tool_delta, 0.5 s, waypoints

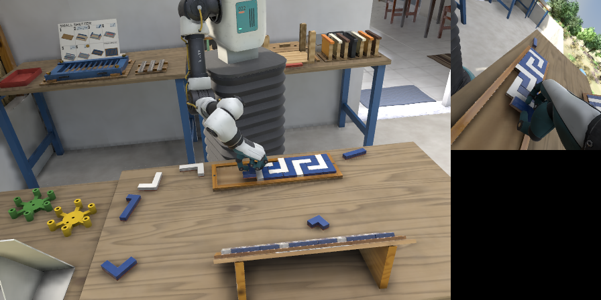R 37 681 971, -5 100 1, 99 5 10, 8, tips 18 30 107, 18 62 108, 7 44 63, -10 43 56, -22 42 51. Base. Camera 1536, -4 52 85, 100 8 0

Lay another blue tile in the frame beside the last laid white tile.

R499501512500500499492t500512494i502488494m500500500r500500500l501499501 B500500500
